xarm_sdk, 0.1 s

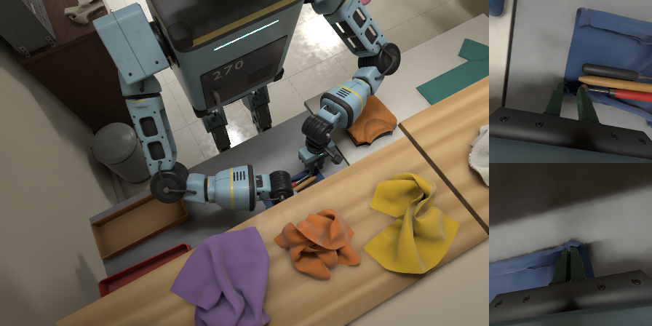R 489 -68 27, 38 -1 -92, -1 -100 1, 4. L 365 120 34, 25 0 -97, -1 -100 0, 24. Base. Camera 610 -234 1045, -35 13 -93, 47 88 -6
right.set_servo_cartesian([488.6, -67.7, 27.2, 179.3, -22.4, -0.3])
right.set_gripper_position(30)
left.set_servo_cartesian([364.6, 119.7, 34.2, -179.8, -14.4, -0.8])
left.set_gripper_position(186)
base.move(0.0, 0.0, 0.0)

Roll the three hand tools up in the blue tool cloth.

right.set_gripper_position(34)
left.set_servo_cartesian([365.4, 119.9, 35.1, -179.8, -14.6, -0.8])
left.set_gripper_position(155)
base.move(0.1, 0.0, 0.0)
